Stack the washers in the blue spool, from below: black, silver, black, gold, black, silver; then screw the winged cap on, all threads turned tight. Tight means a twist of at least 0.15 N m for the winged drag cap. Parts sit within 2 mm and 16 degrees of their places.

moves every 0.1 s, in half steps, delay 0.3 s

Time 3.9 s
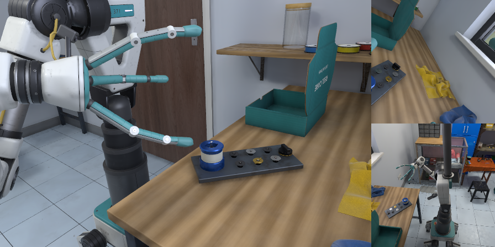C523 R496527364592517534536490407175t500404700i583548700m417548700e384577385

R499498503
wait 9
R502496506498500501500t500506500i495497500m505497500
R504496510494500502500t500512500i490494500m510494500
R507498515490500504500t500512500i490494500m510494500
R509500518486500504500t500511500i491495500m509495500
R512502526481498507500t500511500i490495500m510495500
R515502531476498511500t500511500i491495500m509495500
R519504538471498514500t500511500i491495500m509495500
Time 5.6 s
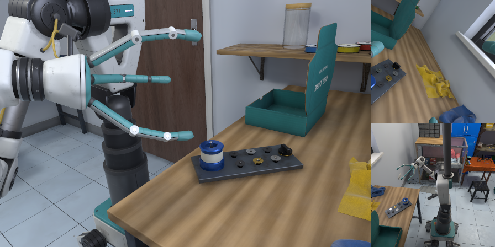C523 R496527365592519534536488408156t500416700i573542700m427542700e384576385

R524506542466496514500t500511500i491494500m509494500
R526508548461494518500t500511500i491494500m509494500
R529510553458492520500t500511500i490494500m510494500
R531512556455490522500t500511500i490495500m510495500
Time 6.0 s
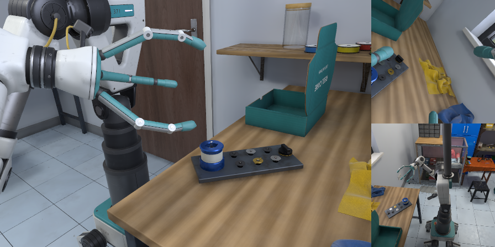C523 R499528369591528531538479410129t500430700i562536700m438536700e383574380

R531514556455490522500t500511500i490495500m510495500
R531516556455488522500t500512500i490494500m510494500
R530518554456486524500t500512491i490494497m510494497e551428408
R529520553457486522500t500512480i490494487m510494487e568426414
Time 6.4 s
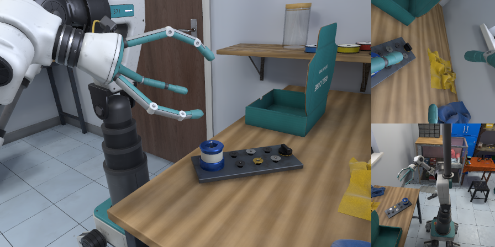C523 R503532377586544527544463418099t500445700i549528700m451528700e383566368

R530522550458484524500t500512470i490494477m510494477e591434420
R528522548460482526500t500511479i490494473m510494473e609442433
R527522547460482526500t500510490i491495482m509495482e628452447
R526524545460480526500t500503498i493496492m507496492e632450461
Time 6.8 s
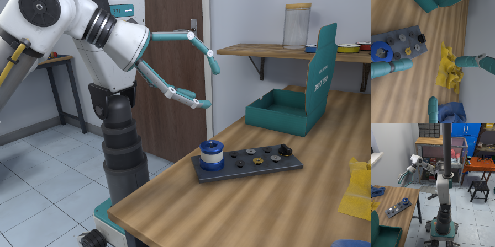C523 R508536385577561519555450433066t500462689i535520695m465520695e392553352

R525526546461480528500t500503499i499499498m501499498e626438463
R524528542463480528500t500502499i499499499m501499499e615430469
R523528540465480527500t500506498i495497498m505497498e608430476
R521530536468480525500t500502499i497498499m503498499e595438485
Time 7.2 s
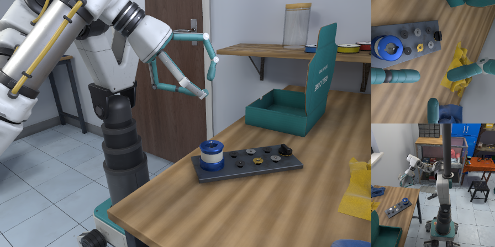C523 R512541391566575510569446451038t500475668i522513668m478513668e413545342

R519530533472482523500t500499501i500500501m500500501e583444492
R517530530478486521500e566454496
R514528526482488516500e552466503
R511524521487490513500t500499500e536476501
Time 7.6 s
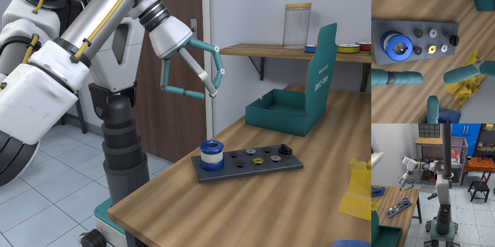C523 R515547397553585500581450471029t500479666i518510666m482510666e433534338

R507522519492492510500e522480500
R505516516e510482496
R503514512498498504500e500482496
R503508508e493482493
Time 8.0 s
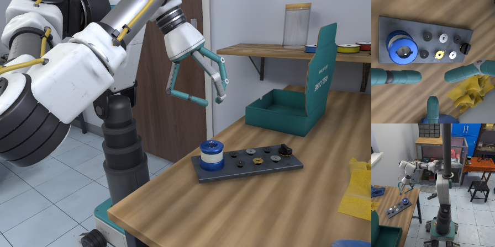C523 R517552401544590493588456483033t500477668i520511668m480511668e444527338

R502506506e490482492
Re490488492
hold
hold
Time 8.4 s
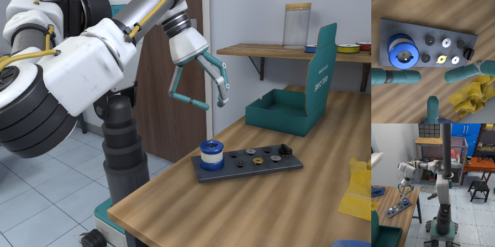C523 R518555402541591492590458485034t500476668i520511668m480511668e447524338

hold
hold
hold
R500498504
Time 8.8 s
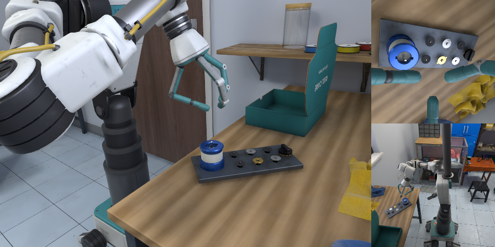C523 R518556402541591492590458486034t500476668i520511668m480511668e447522337

R500496507
hold
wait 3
R502498503499500503500e495490496
R506500506502500506500e502482496
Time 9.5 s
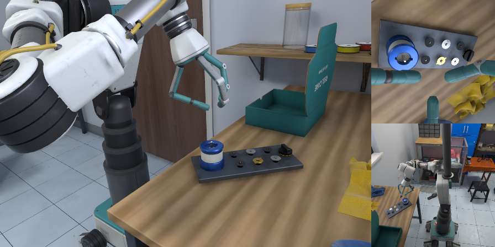C523 R518556403541591492590458485034t500476668i520511668m480511668e447522337

R514510507501498513500e512474497
R521528510502498522500e522470498
R526556512504496528500e527480504
R530580514504496533500
R532598513505496535500
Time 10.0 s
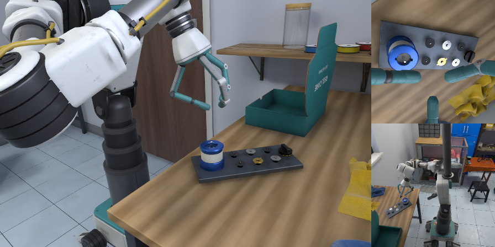C523 R519556403538592493591461485034t500476668i520511668m480511668e449520337

R532606513505496535500
R529608512506496532500
R526602512504496528500
R521582510504498521500
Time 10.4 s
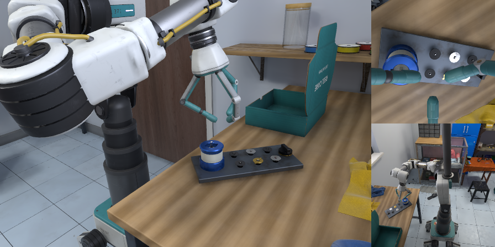C523 R522568405521598496597478487034t500476668i520511668m480511668e455519340

R514558507502498515500
R508532505
R502514503499500503500
hold
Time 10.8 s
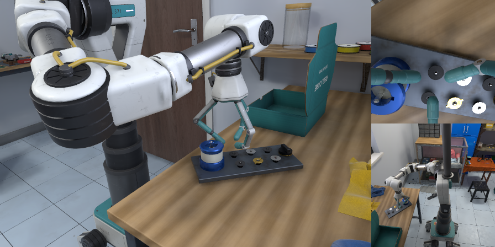C523 R526585407504600500599496488034t500476668i520511668m480511668e462526345

hold
R499498503
hold
R499500503
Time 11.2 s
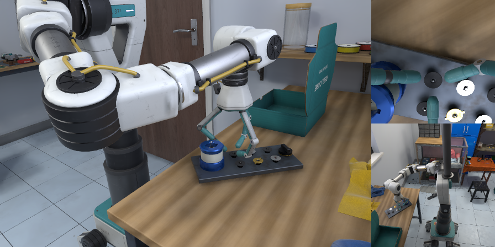C523 R527590407500600500599500489034t500476668i520511668m480511668e463528346

R500508504
R500512504
R502514503
R501510502
hold
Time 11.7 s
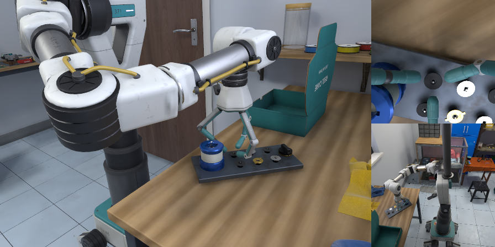C523 R527591407500600500599500488034t500476668i520511668m480511668e463528347

R499500503
hold
hold
Rt500505500i495498500m505498500
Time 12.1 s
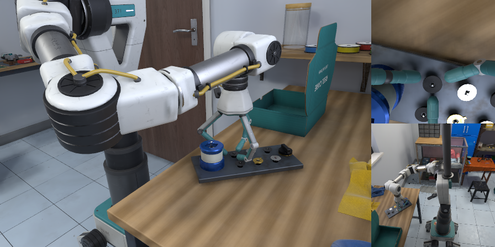C523 R527593407500600500599500488034t500476668i520511668m480511668e463529347

hold
Rt500505500i495497500m505497500
Rt500505500i496497500m504497500
Rt500505500i496497500m504497500
Rt500501499i499499499m501499499
Rt500502498i496498497m504498497
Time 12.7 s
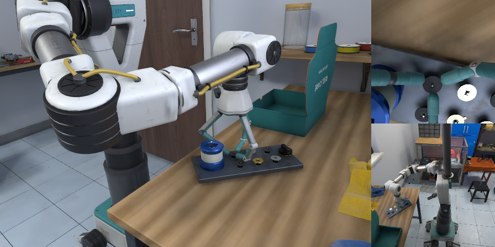C523 R527592408500600500599500488022t500482668i515509668m485509668e463529347

Rt500503498i495498497m505498497
R499494503i495498498m505498498
R499484503t500504499i495497498m505497498
R494464499t500504498
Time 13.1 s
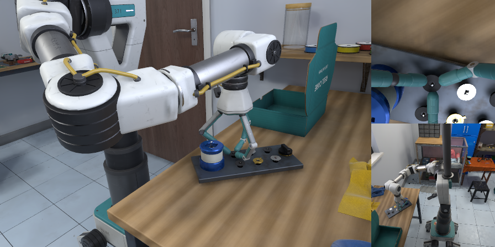C523 R527592408500600500599500488017t500485666i513507667m487507667e463529347

R487444494
R473430487e484460475
R457424478e470442464
R446434471e455444460
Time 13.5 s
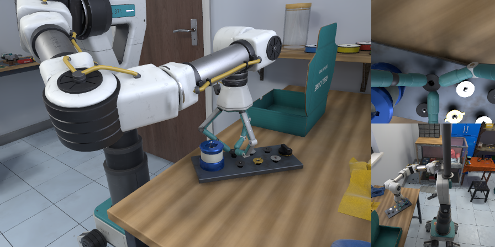C523 R526589407500600500599500488017t500484667i513508667m487508667e463528347

R439452468
R441474471
R453488478
R470494486499500503500
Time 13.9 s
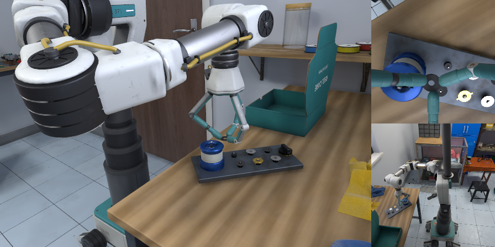C523 R520578403501600500599499488017t500484667i513508667m487508667e459520342

R484496494
hold
hold
R499498503
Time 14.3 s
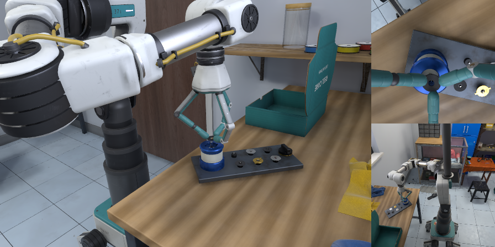C523 R512576399500600500599500488017t500484667i513508667m487508667e451517337

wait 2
R501506502
R501512502
R502518503
R502516503502500499500
R502514503
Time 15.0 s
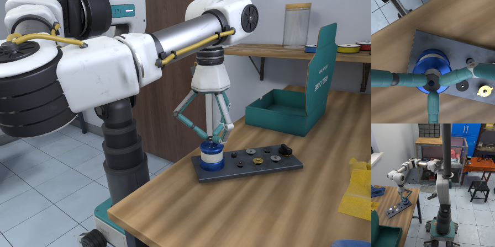C523 R512576399500600500599500488017t500484667i513508667m487508667e451517337

R499510503
R498506501
hold
hold
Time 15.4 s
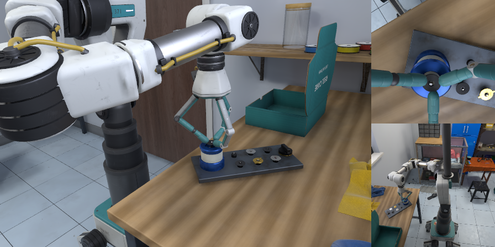C523 R512579399500600500599500488017t500484667i513508667m487508667e450518337

hold
Rt500503498i496497498m504498498
R499494503t500501499i499499499m501499499
R499488503t500499500i501500500m499500500
R502482503500502500500i501501500m499501500
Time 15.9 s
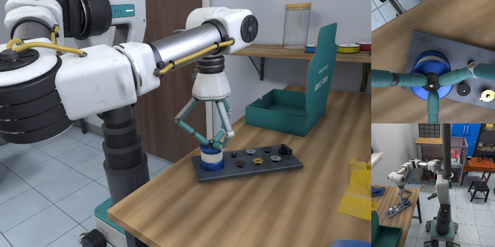C523 R512580399500600501599500488017t500484667i513508667m487508667e449519337

R511478502500508500500t500498500i502502500m498501500
R523476502498516501500t500493500i507504500m493504500
R547482503498532501500
R570488505498548501500t500496501
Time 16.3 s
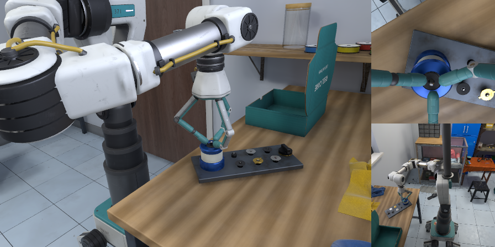C523 R512578399500600501599500488018t500484667i513508667m487508667e450518337

R590496504500564500500m498501501
R604504503500572500500
R608520502499578498500
R611538503497578499500
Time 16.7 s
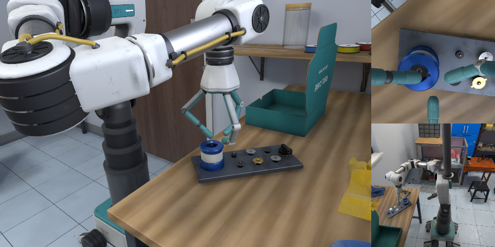C523 R518576399500600500596500473033t500477667i520512667m480512667e455517339

R604554503499574498500
R595562504499568498500
R573556503499554498500
R550544504499538498500
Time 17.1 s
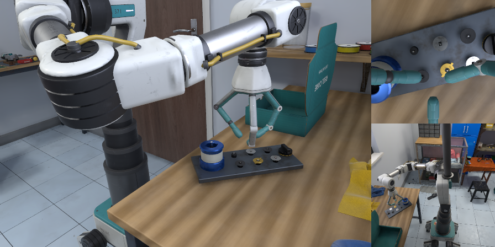C523 R536578399499600500576501435034t500477668i520512667m479512668e467519346

R527524502
hold
R503502501499502498500
R501500502
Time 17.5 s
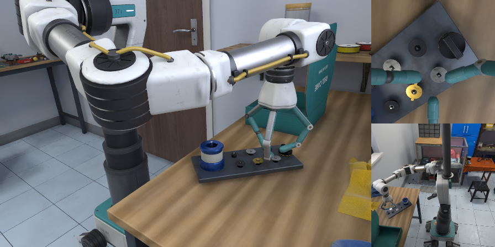C523 R550588399499600500551501414034t500477668i520512667m479512668e475523353

hold
hold
R499506503
R498512504
R498516504
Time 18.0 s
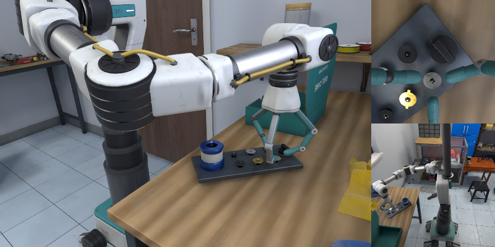C523 R551590399500600500547500412034t500477668i520512667m479512668e475524354

R499514503
hold
hold
hold
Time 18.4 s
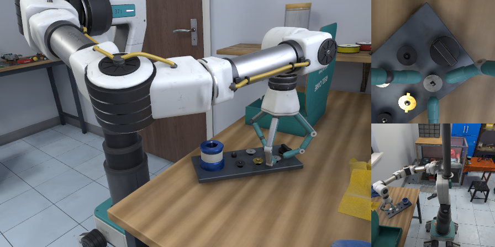C523 R551592399500600500547500412034t500477668i520512667m479512668e475525354

hold
R499498503t500505500i496498501m505497500
hold
Rt500505500i496498500m505497500
Rt500505500i496497500m505497500
Rt500505500i496497500m505497500
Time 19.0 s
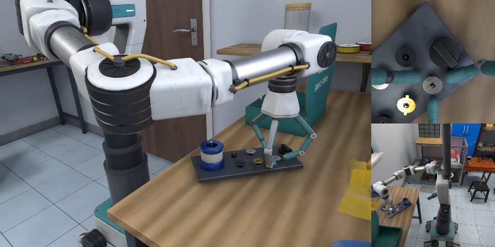C523 R551593399500600500547500412032t500478668i519511667m481511668e475525354

Rt500501499i499499499m501499499
Rt500503498i497498498m504498497
Rt500505496i494497496m506496495
R499496503i495497497m506497497
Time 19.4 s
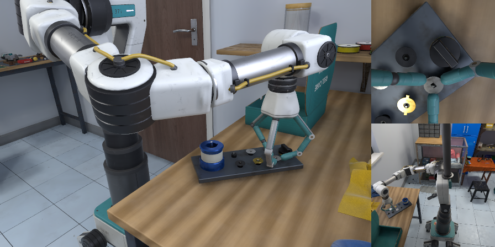C523 R551593399500600500547500412021t500484668i515509668m485508669e475525354

R499490503t500503499m504498499
R494478502500506500500t500501500m504498499
R485462502499516498500i497499499m503499499
R463450502499538498500
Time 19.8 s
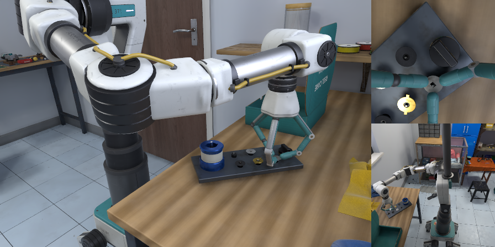C523 R551592399500600500547500412017t500486665i514508666m487507666e475525354

R440442503500564500500
R417440501500590500500e450486458
R400442502500608500500e441478452
R390450502500618500500m503498498e433464448
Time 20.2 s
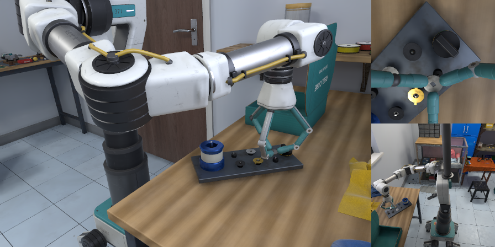C523 R548587399500600500536499407017t500486666i514508667m487507667e474524352

R385462502501624502500i497498498e428472451
R387476501501622502500e428488458
R394488501502614503500e430484461
R411494502502596503500e440484469
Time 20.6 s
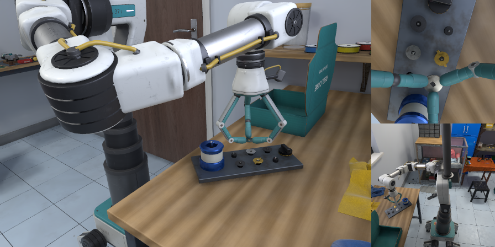C523 R532578399501600499476500403017t500486666i513508667m487507667e465520345

R436496503501572502500e454486477
R460498504501546502500
R481498503499524503500
Ri498498499
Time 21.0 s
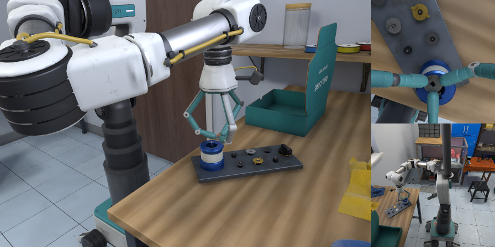C523 R515576399501600500424500435017t500486666i513508666m487507667e453517338

hold
hold
hold
R499506503500504500500
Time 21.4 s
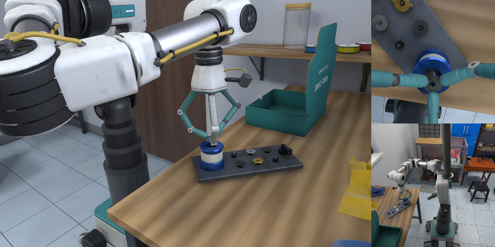C523 R511576399500600500415500447017t500486666i514508667m487507667e450516337

R499514503500506500500
R499518503502506499500
R499518503
R499514503
R499510503499502498500
